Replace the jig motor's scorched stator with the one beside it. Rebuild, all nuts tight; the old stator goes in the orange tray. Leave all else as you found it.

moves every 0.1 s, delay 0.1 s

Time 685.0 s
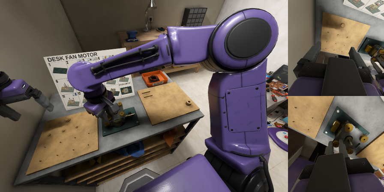C545 R464592309500600500555500584021e544515301 L400576305500600500592500539094e422505225 E477546

R499500499500579500500
R499500500500579500500e486486463
R499500500501579500500e490491474
R499500500501578500500e493495484
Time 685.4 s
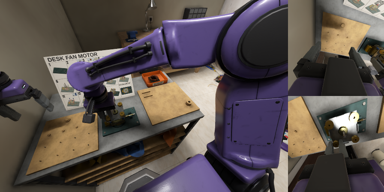C545 R464592309500600499597500524021e540509289 L400576305500600500592500538094e422505225 E477546

R499500500501578499500e493496485
R500500500500578500500
R500500500500578500500e486495468
R500500500500578500500
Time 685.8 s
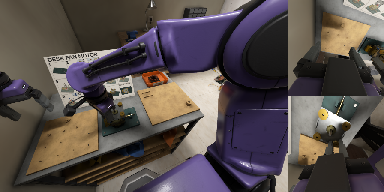C545 R464592309500600500582500443021e538507283 L400576305500600500592500538094e422505225 E477546

R500500500500575500500
R500500499500555500500
R501500499500532499500
hold
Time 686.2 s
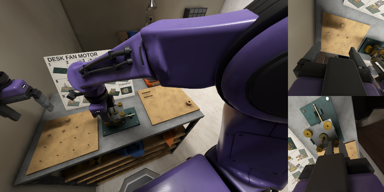C545 R464592309500600500512500401021e533506272 L400576305500600500592500539094e423505225 E477546

hold
hold
hold
hold
R501500499500494500510
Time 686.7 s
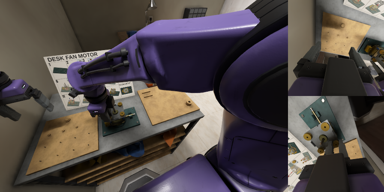C545 R464592309500600500504500400021e532506270 L400576305500600500592500538094e423505225 E477546

R501500499500485500500
R501500499500464500500e510500520
R500500500500444500500
R500500500500429500500e519503542
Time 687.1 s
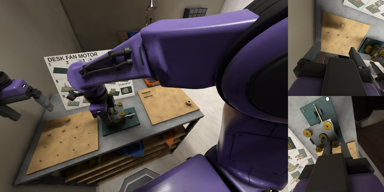C545 R464592309500600500525500403031e533506272 L400576305500600500592500538094e422505226 E477546

R500499501500422500500e523509554
R500499501500419500500e523514556
R500499501500419500500
R500500501500419500500e517520548
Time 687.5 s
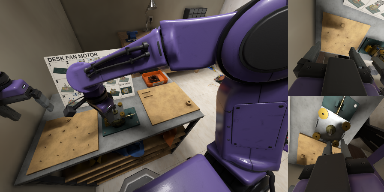C545 R464592309500600500583499445031e539508287 L400576305500600500592500538094e422505225 E477546

R500500500500419500500
R500500500500418500500
R500500501500418501500
R500500501500418500500
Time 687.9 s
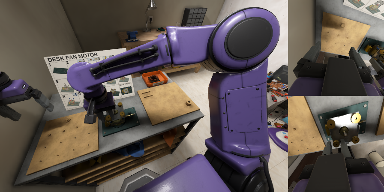C545 R464592309500600500591500540031e544515301 L400576305500600500592500538094e422505225 E477546

R500500500500419500500e506529534
R500500500500419500500
R500500500500419500500e503534532
R500500501500419500500
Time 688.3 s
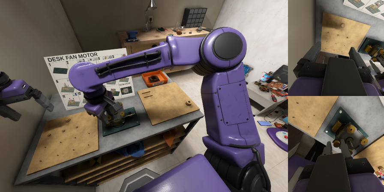C545 R464592309500600500526500597031e547523311 L400576305500600500592500538094e422505225 E477546

R500500501500419500500e500536527
R500500500500418500500
R500500500500418500500e497538523
R500500500500418500500
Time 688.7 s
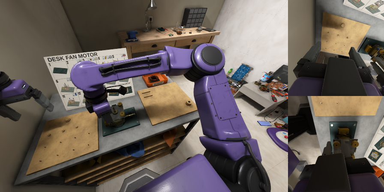C545 R464592309500600500441500581031e547534320 L400576305500600500592500538094e422505225 E477546

R500500500500419500500e494538518
R500500500500419500500
R500500500500419500500e492540514
R500500500500418500500
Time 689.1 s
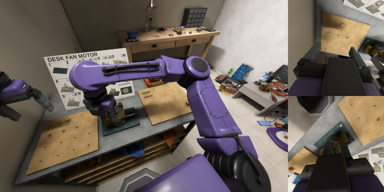C545 R464592309500600500401500516031e546545326 L400576305500600500592500538094e422505225 E477546

R500500500500418500500e489538509
R500500501500418500500
R500500500500419500500e488538505
R500500500500419500500
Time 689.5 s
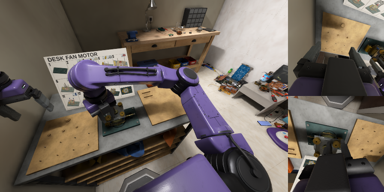C545 R464592309500600500433500425031e543557329 L400576305500600500592500538094e422505225 E477546

R500500500500419500500e493523502
R499501500500418500500e495509500
R500500500500418500500
R500500500500418500500
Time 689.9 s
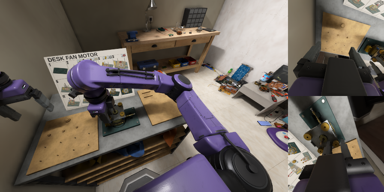C545 R464592309500600500504500400031e540566330 L400576305500600500592500538094e422505225 E477546

R500500500500418500500
R500500500500418500500
R500500500500423500500
R500500500500443500500
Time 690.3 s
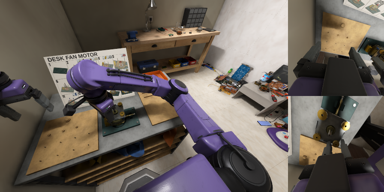C545 R464592309500600500587500450031e537572330 L400576305500600500592500538094e422505225 E477546

hold
hold
R500500500500496500500
hold
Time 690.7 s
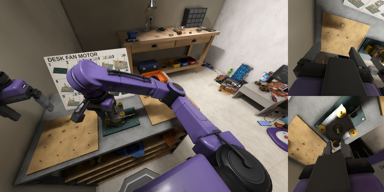C545 R464592309500600500599500486031e536575329 L400576305500600500592500538094e422505225 E477546

hold
R500500500500500500469
hold
hold
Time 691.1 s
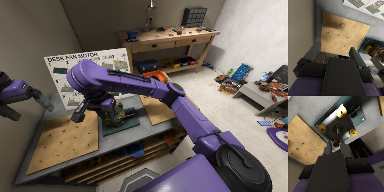C545 R464592309500600500599500487029e536576329 L400576305500600500592500538094e422505225 E477546

hold
R500500500500504500500
R500500500500524500500
R500500500500547500500
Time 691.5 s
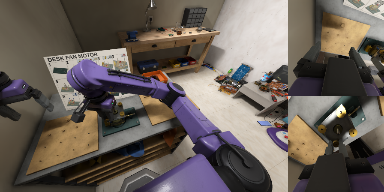C545 R464592309500600500599500485021e536576329 L400576305500600500592500538094e422505225 E477546

R500500500500565500500
R500500500500574500500e510474502
R500500500500577500500
R500500500500578500500
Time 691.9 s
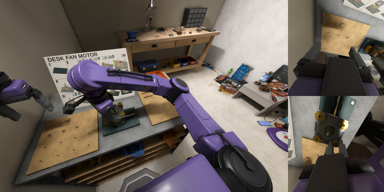C545 R464592309500600500568500427021e538570330 L400576305500600500592500538094e422505225 E477546

R500500499500578500500e512465498
R500500499500579500500
R501500499500579500500e511463494
R501500499500579500500
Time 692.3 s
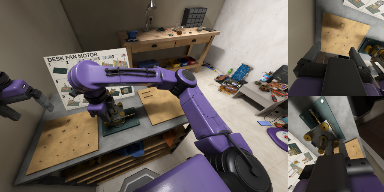C545 R464592309500600500490500400021e542560330 L400576305500600500592500538094e422505225 E477546

R501500499500578500500e509464491
R500500498500578500500
R500500498499579500500e506465487
R500500498499579500500
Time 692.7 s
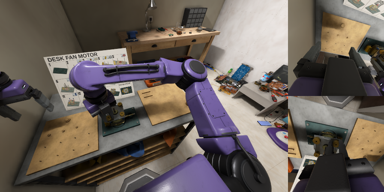C545 R464592309500600501425500433021e545548327 L400576305500600500592500538094e422505225 E477546

R500500498499579500500e504465483
R500499498499579500500
R500499498500578500500e501466479
R500499498500578500500
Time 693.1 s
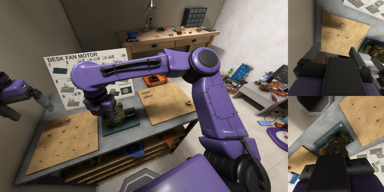C545 R464593309500600500403500523021e547537322 L400576305500600500592500538094e422505225 E477546

R499499498500579499500
R499499498499579500500e497467472
R499499498499579500500
R499499498500579500500e496471469
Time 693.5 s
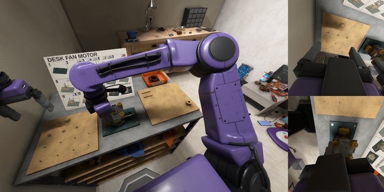C545 R464592309500600500444500583021e546526314 L400576305500600500592500539094e422505225 E477546

R499499499500579500500
R499499499500579500500
R499500499500579500500e491475462
R499500499500579500500
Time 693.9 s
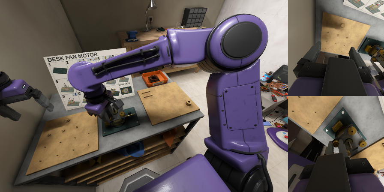C545 R464592309500600500536500593021e545517304 L400576305500600500592500539094e422505225 E477546

R499500499500579500500
R499499499501579500500e486481458
R499499500501578500500e486486463
R499499500501578500500e491491476
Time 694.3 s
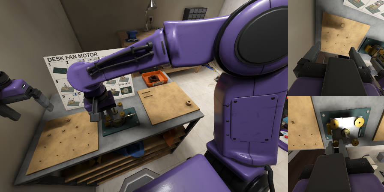C545 R464592309500600499590500544021e541510292 L400576305500600500592500539094e422505225 E477546

R499499500501578500500e495496487
R500499500500578500500e494496486
R500499500500578500500
R500499500500579500500e485494466
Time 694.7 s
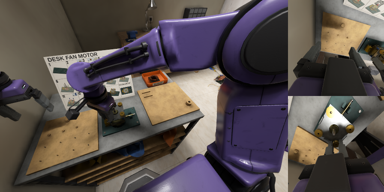C545 R464592309500600500588500452021e539508285 L400576305500600500592500538094e422505225 E477546

R500499499501579500500
R500499499501575499500
R500499499501554499500
R500499499500531500500
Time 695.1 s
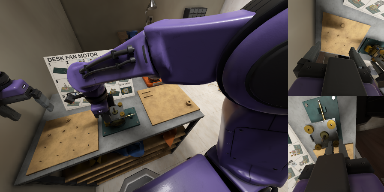C545 R464592309500600500532500405021e534506274 L400576305500600500592500538094e423505225 E477546

R500499499500513500500
hold
hold
hold
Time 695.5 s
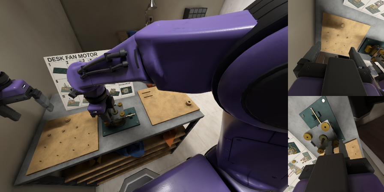C545 R464592309500600500505500400021e531506270 L400576305500600500592500538094e422505225 E477546

R500499499500494500510
R500499499500486500500e506499509
R501499499500467500500
R501500500500448500500
R501501501500434500500e518503536
